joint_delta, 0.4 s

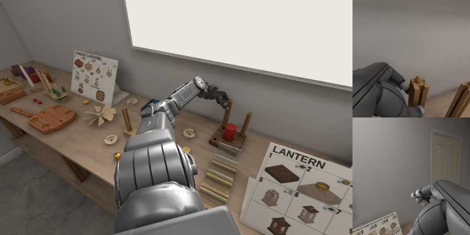R joints 113 59 -57 98 -91 71 -113, 509 -214 675, 37 69 -62, 92 -19 33, 81, tips 13 -10 103, 18 89 104, 3 89 105, -11 90 102, -24 88 86. L joints 5 64 16 51 104 -53 -2, 475 663 170, 46 -54 -70, -76 -65 0, 8, tips 13 -24 104, 13 -52 105, 6 -38 53, -8 -35 47, -18 -34 43. Torso joints 871. Base. Head 77 40. Camera 73 84 651, 18 75 -64, 97 -23 0

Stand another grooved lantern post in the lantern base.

L475497509522493519523492t501490497i502510497m500500500r500500500l500500500 B500500500
